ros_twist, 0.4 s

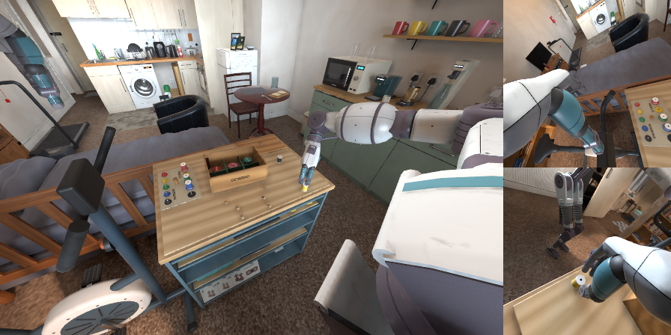R 381 -649 81, 0 0 -100, -22 98 0, 32, tips 21 32 153, 33 84 155, 9 84 155. L 831 -41 491, 0 0 -100, -100 0 0, 119, tips 22 14 152, 30 -130 154, 6 -130 154. Camera 180 -62 619, 52 -56 -64, -73 -68 0

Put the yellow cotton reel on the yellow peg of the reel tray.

right_twist: {linear: {x: -0.015, y: 0.006, z: -0.073}, angular: {x: 0.00, y: 0.00, z: 0.00}}
right_gripper: {position: 0.020}
right_thumb: {thumb_x: 0.000, thumb_y: 0.018, thumb_z: 0.000}
right_index: {index_x: 0.000, index_y: -0.014, index_z: 0.000}
right_middle: {middle_x: 0.000, middle_y: -0.013, middle_z: 0.000}
left_twist: {linear: {x: 0.000, y: 0.000, z: 0.000}, angular: {x: 0.00, y: 0.00, z: 0.00}}
left_gripper: {position: 0.119}
left_thumb: {thumb_x: 0.000, thumb_y: 0.000, thumb_z: 0.000}
left_index: {index_x: 0.000, index_y: 0.000, index_z: 0.000}
left_middle: {middle_x: 0.000, middle_y: 0.000, middle_z: 0.000}
